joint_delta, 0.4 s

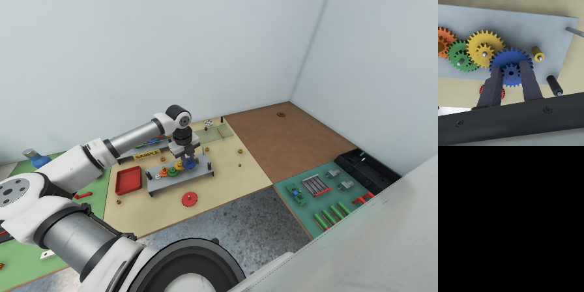R joints -47 96 87 117 83 90 96, 665 -92 101, 0 0 -100, 24 -97 0, 25. Torso joints 560. Base. Camera 243 -35 594, 64 -31 -71, -43 -90 0

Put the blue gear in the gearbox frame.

R500494511502511493499475 B500500500
